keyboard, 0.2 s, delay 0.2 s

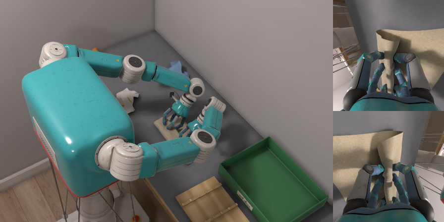R 104 1456 1063, -57 74 -36, -82 -47 32, 18, tips 0 -16 123, 16 0 123, 0 16 123, -16 0 123. L 39 1453 1164, -53 76 -37, 8 48 87, 24, tips 0 18 123, 18 0 123, 0 -19 123, -19 0 123. Base. Camera 1484, 1 76 65, 100 -2 0

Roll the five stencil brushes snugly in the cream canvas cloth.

R> x2 ring 1 0 0 L> x1
